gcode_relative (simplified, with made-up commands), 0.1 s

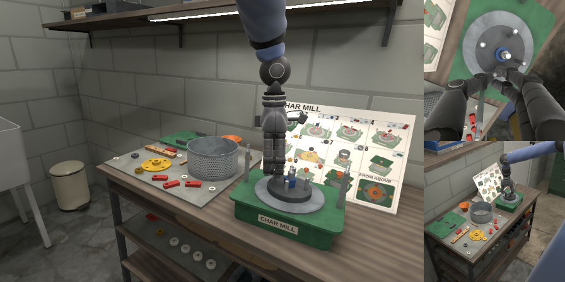R 864 -422 131, -3 -11 -99, -77 -63 10, 0, tips 0 -12 176, 15 11 178, -15 4 175. Base. Camera 351 -758 433, 61 71 -35, 76 -65 1

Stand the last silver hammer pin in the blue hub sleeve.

M100 (thumb) 0.0 -1.1 0.9
M100 (index) 0.0 1.2 0.8
